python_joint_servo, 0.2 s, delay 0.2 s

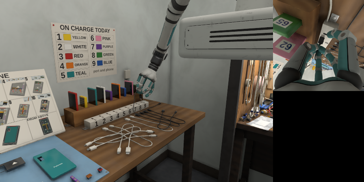R joints 33 70 69 40 49 157, 660 -243 98, 25 42 -87, -78 62 7, 0, tips 0 -6 145, 48 -16 147, 5 5 143, -5 8 146, -10 -2 147. Torso joints 851. Base. Camera -31 560 354, 65 -72 -23, -74 -67 -1
arm.servo_j([0.576, 1.223, 1.211, 0.703, 0.857, 2.745])
arm.gripper.move(0.000)
arm.move_thumb(0.000, -0.006, 0.145)
arm.move_index(0.048, -0.016, 0.147)
arm.move_middle(0.005, 0.005, 0.143)
arm.move_ring(-0.005, 0.008, 0.146)
arm.move_little(-0.010, -0.002, 0.147)
torso.move(0.851)
base.move(0.000, 0.000, 0.000)

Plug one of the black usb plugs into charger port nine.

arm.move_thumb(0.000, 0.009, 0.134)
arm.move_index(0.048, -0.015, 0.147)
arm.move_middle(-0.003, -0.005, 0.134)
arm.move_ring(0.002, -0.003, 0.138)
arm.move_little(0.004, 0.001, 0.139)
